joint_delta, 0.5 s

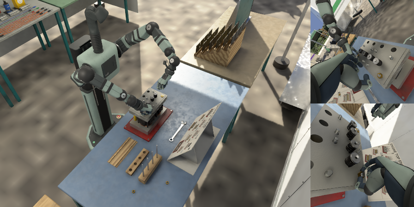R joints 139 22 19 107 -1 -13 -55, 521 -118 195, -1 0 -100, 63 78 -1, 5, tips 11 26 90, 16 51 92, 5 37 55, -8 34 49. L joints 132 18 35 79 0 -62 -89, 522 70 281, 0 0 -100, 21 98 0, 15, tips 14 -20 91, 14 -58 91, 5 -37 63, -8 -34 55. Torso joints 723. Base. Camera 1147 -946 1428, -38 56 -74, 84 55 -1

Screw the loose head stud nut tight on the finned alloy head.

R540403554589713699942495t508517490i502484490m500501498r500502498 L499498501499500500501499t499500499i500500501m500500500r500500499 B500500500
